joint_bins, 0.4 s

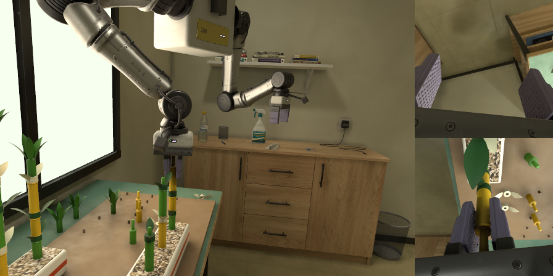R joints 40 74 -95 111 49 -49 106, 278 -410 221, 0 0 -100, -79 -62 0, 17. L joints -16 14 -3 133 14 -115 13, 274 263 309, 0 0 -100, 0 -100 0, 94. Torso joints 652. Base. Camera 758 -923 441, -58 79 -18, 80 60 4

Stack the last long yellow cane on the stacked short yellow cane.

128 128 128 128 128 129 128 75 128 128 128 128 128 128 128 255 128 128 128 128
